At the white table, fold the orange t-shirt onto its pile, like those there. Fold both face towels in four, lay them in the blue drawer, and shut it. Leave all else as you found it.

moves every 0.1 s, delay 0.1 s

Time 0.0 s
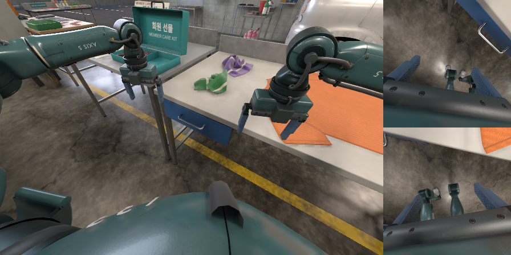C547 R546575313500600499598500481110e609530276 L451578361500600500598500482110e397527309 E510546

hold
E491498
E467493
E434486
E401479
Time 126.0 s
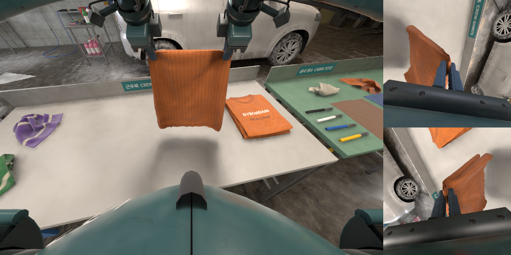C548 R523542363500585553500553415007e585509297 L465542363500585553500447585007e399509297 E500548

B509460509
B509459509
B509459509
B508459508
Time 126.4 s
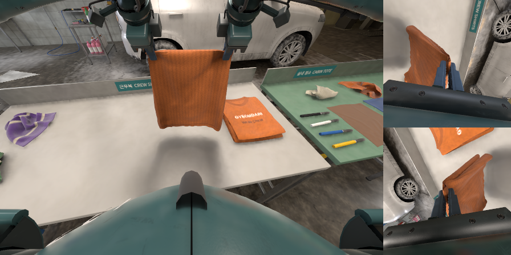C548 R523542363500585553500553415007e585509297 L465542363500585553500447585007e399509297 E500548

B508460508
B509460509
B509461509
B508461509
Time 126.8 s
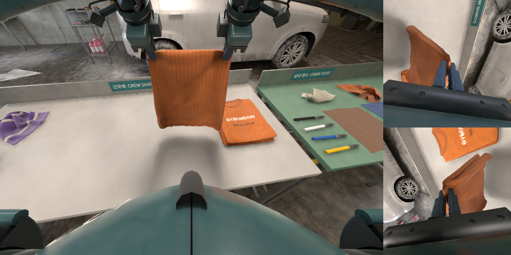C548 R523542363500585553500553415007e585509297 L465542363500585553500447585007e399509297 E500548

B508462508
B508463508
B508464508
B508464508
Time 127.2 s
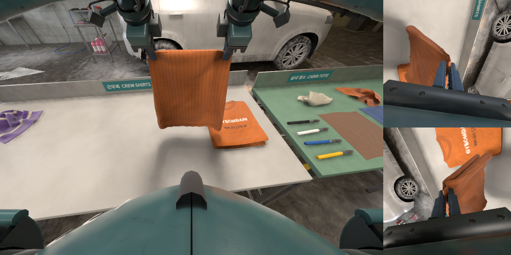C548 R523542363500585553500553415007e585509297 L465542363500585553500447585007e399509297 E500548

B508465508
B507467507
B506468507
B506469507
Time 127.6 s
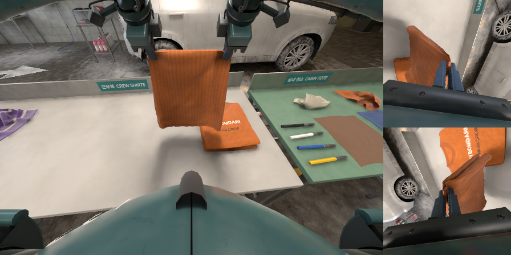C548 R523542363500585553500553415007e585509297 L465542363500585553500447585007e399509297 E500548

B507470507
B507472506
B506473505
B505475505
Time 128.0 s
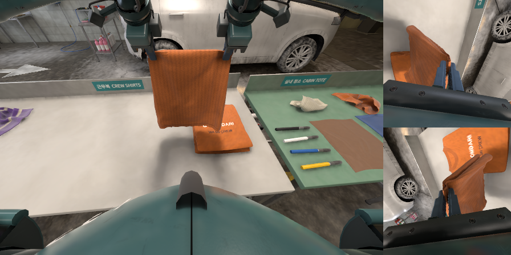C548 R523542363500585553500553415007e587509298 L465542363500585553500447585007e401509297 E500548

B505477505
B504478505
B504479505
B504482504
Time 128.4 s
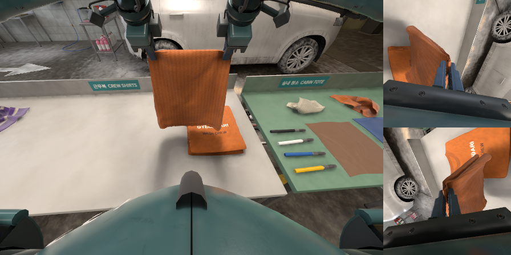C548 R523542363500585553500553415007e586509297 L465542363500585553500447585007e400509297 E500548

B504484504
B503485503
B503486503
B502488502
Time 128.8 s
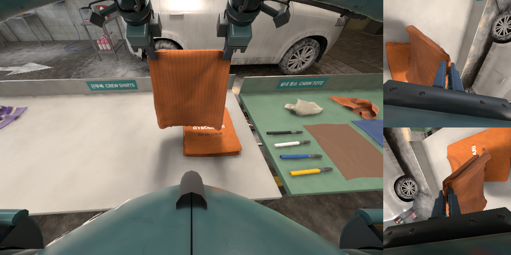C548 R523542363500585553500553415007e586509298 L465542363500585553500447585007e400509297 E500548

B502491502
B502493502
B501495501
B500497501
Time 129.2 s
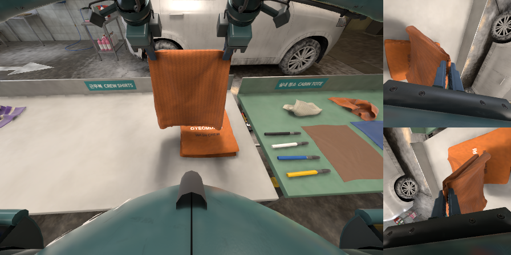C548 R523542363500585553500553415007e587509298 L465542363500585553500447585007e401509297 E500548

hold
B500499500
B501498500
B501498500
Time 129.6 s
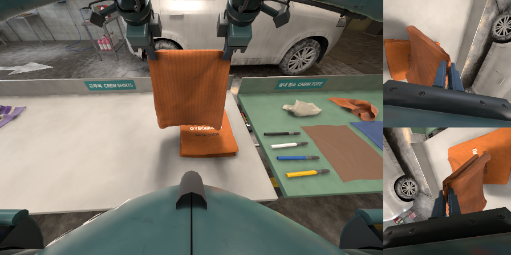C548 R523542363500585553500553415007e587509298 L465542363500585553500447585007e401509297 E500548

B501497501
B501496501
B501495501
B501494501
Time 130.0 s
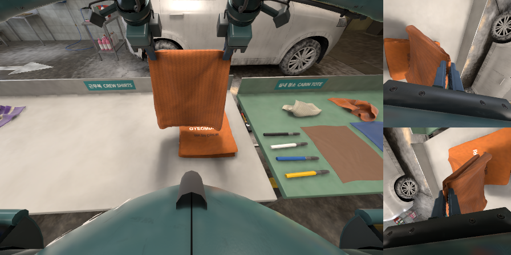C548 R523542363500585553500553415007e587509298 L465542363500585553500447585007e401509297 E500548

B501493502
B501493502
B502493501
B502492501
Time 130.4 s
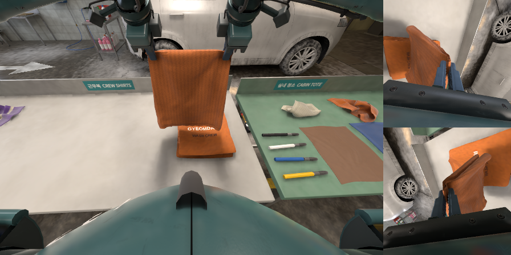C548 R523542363500585553500553415007e586509298 L465542363500585553500447585007e400509297 E500548

B502491502
B502490503
B502490502
B502490502
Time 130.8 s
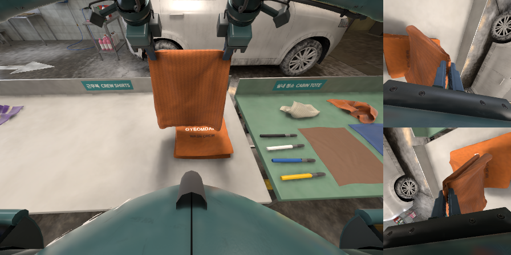C548 R523542363500585553500553415007e586509298 L465542363500585553500447585007e400509297 E500548

B502490502
B502490503
B502490502
B502489502
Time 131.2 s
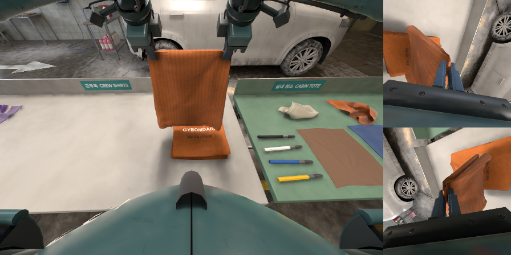C548 R523542363500585553500553415007e586509298 L465542363500585553500447585007e400509297 E500548

B502489502
B502489503
B502490502
B502490502
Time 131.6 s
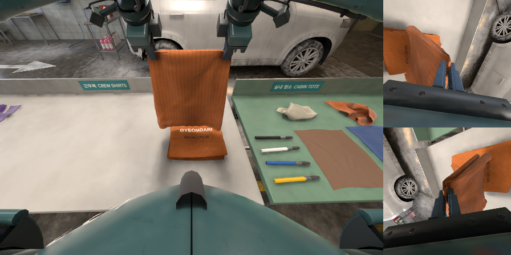C548 R523542363500585553500553415007e586509298 L465542363500585553500447585007e400509297 E500548

B502491502
B502492502
B502492502
B502492502
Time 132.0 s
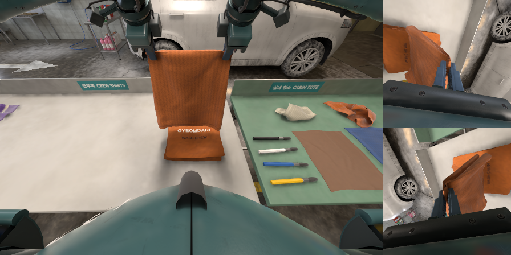C548 R523542363500585553500553415007e586509298 L465542363500585553500447585007e400509297 E500548

B502493502
B501494501
B501494501
B501495501
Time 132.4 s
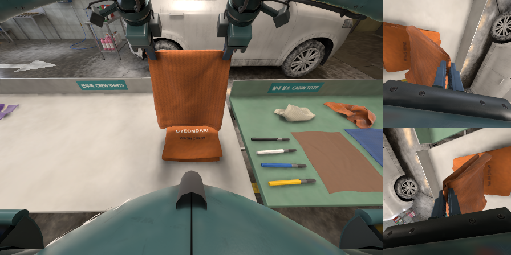C548 R523542363500585553500553415007e587509298 L465542363500585553500447585007e401509297 E500548

B501496501
B501497501
hold
B500499500
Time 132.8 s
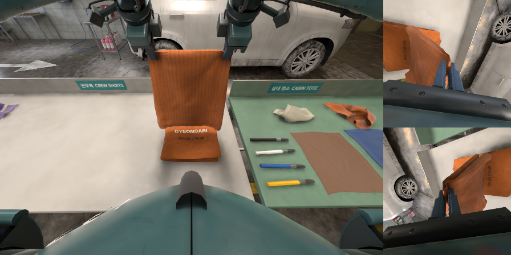C548 R523542363500585553500553415007e587509298 L465542363500585553500447585007e401509297 E500548

hold
hold
hold
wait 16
R500500506 L500500505
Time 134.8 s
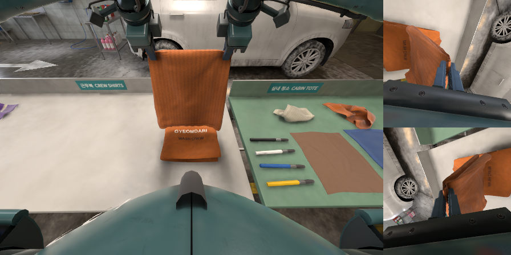C548 R523542363500585553500553415007e587509298 L465542363500585553500447585007e401509297 E500548

R500500512501500500500 L500500511501500500500
R500500518502499500500 L499500518502499500500
R500499522 L499500521502499500500
R499499526502499500500 L500500524502499500500
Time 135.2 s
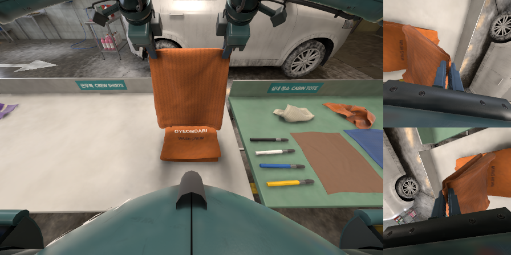C548 R523542367500584554500554416007e585509299 L465542367500584554500446584007e402510298 E500548

R499499528503499500500 L499500526503499500500
R499499528 L499500527
R499499527502499500500 L499499527503500500500
R499499527503499500500 L500499526503500500500
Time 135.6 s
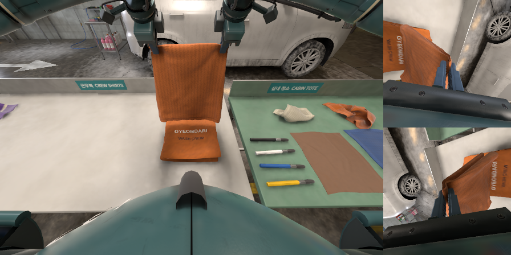C548 R522542379499583556501556417007e580511302 L465542378499583556499444583007e407511301 E500548

R500500526503500500500 L499500525503499500500
R500500526503500500500 L499501525503499500500
R499500526503500500500 L500501526503500500500
R499500526503500500500 L499501526
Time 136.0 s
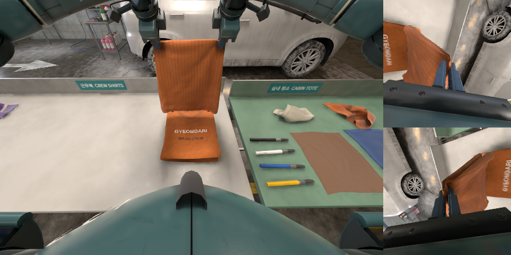C548 R522542391499581559501559419007e574513305 L465542390499580559499441580007e413513304 E500548

R499501526503499500500 L499501525502500500500
R499501524503499500500 L500502524503500500500
R499502522503500500500 L500503522503500500500
R499503519 L500503519503500500500
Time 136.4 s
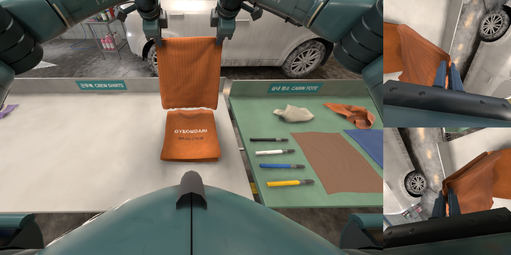C548 R522543401499579562501562421007e565515308 L464543399499579561499439579007e421515307 E500548

R500503516502500500500 L500503516
R500505512502500500500 L500505512502499500500
R500507509 L500507509
R500510507 L500510507
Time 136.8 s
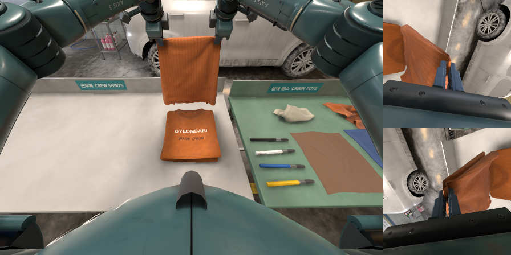C548 R522545409499577564501564423007e559517310 L464545408499577564499436577007e427518309 E500548

R500512506 L500512506
R500513504 L500514504
R499514502 L500514502
R499513499 L499513498
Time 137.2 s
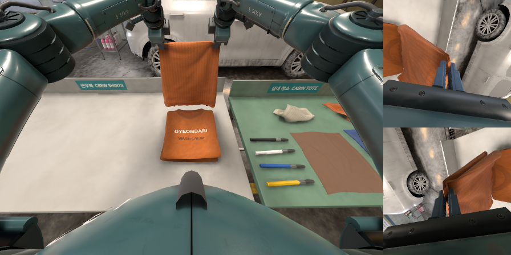C548 R522550411499577564501564423007e557520311 L464550410499577564499436577007e429520310 E500548

R500513495 L499513495
R501513491 L500513491
R501514488 L501513488
R501513486 L500512487
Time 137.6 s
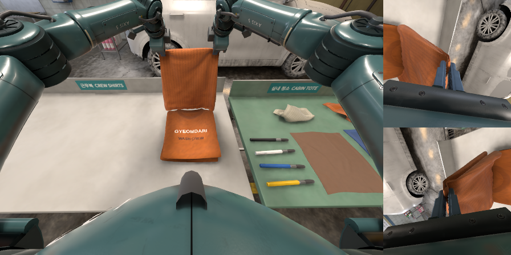C548 R522556410499577564501564423007e561522311 L464556409498577564499436577007e425523310 E500548

R500512486 L500512486
R500511486 L500511486
R500511485 L500511485
R501511484 L500511484
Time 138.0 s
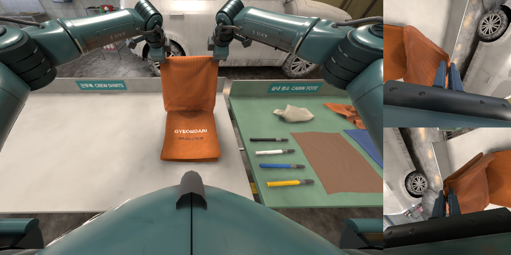C548 R522562404499577564501564423007e569523310 L464561403498577564499436577007e418524309 E500548

R501510483 L500510483
R501509483 L501509483
R501508485 L501507485
R501507487 L500506487
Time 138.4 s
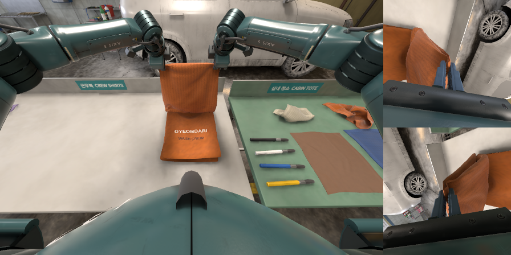C548 R522566396499576564501564424007e575524308 L465566396498577564499436577007e412524307 E500548

R500505490 L500504490
R500502495 L500502495
hold
L500500500
